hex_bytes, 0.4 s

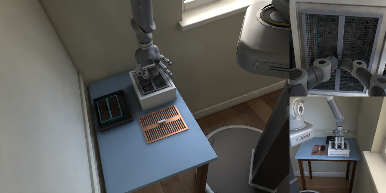R -93 693 772, -6 100 1, 95 5 30, 2, tips 0 -11 175, 30 123 158, 0 14 178, -30 100 175. Base. Camera 806, -12 73 67, 99 17 0

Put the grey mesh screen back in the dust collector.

7E881F822800800800FFB800800800800800800800800800800800800800800800
